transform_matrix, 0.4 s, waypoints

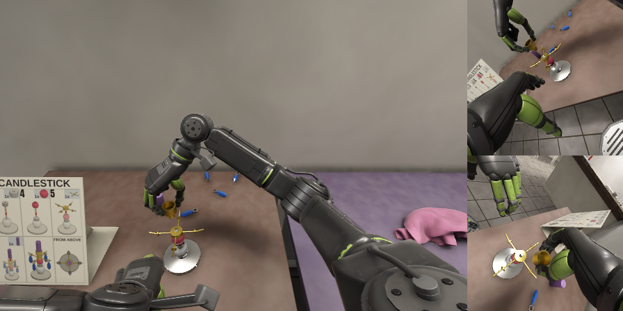R 513 -148 185, 1 0 -100, 12 99 0, 27, tips 15 25 124, 24 67 125, 6 67 125, -10 42 56, -22 42 51. L 335 -45 153, 3 6 -100, -92 39 0, 96, tips 15 12 123, 21 -106 124, 4 -106 125, -13 -107 122, -28 -104 102. Base. Camera 96 -53 624, 66 -48 -58, -59 -81 0
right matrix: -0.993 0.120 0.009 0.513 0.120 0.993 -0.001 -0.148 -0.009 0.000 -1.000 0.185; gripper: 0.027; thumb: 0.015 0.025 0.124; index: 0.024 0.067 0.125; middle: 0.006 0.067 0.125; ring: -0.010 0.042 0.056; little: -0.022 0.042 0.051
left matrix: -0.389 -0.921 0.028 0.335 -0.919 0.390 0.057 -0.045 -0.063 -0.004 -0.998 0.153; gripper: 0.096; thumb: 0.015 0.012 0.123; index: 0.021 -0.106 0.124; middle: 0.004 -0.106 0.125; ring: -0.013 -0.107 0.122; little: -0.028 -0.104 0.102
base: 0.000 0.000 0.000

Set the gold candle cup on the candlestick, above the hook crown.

right matrix: -0.993 0.121 0.009 0.513 0.121 0.993 -0.001 -0.149 -0.009 0.000 -1.000 0.186; gripper: 0.013; thumb: 0.016 0.046 0.118; index: 0.022 0.055 0.122; middle: 0.006 0.055 0.121; ring: -0.011 0.042 0.057
left matrix: -0.481 -0.876 0.046 0.328 -0.873 0.483 0.070 -0.043 -0.083 -0.006 -0.997 0.051
